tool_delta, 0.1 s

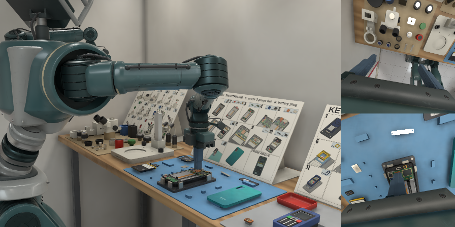R 95 368 1115, 0 100 0, 57 0 -82, 0. L -357 120 1551, 0 100 0, 60 0 -80, 110. Base. Camera 415, 0 17 99, 100 -1 0

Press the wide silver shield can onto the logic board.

R505485488500500521534 L500500500 B500500500
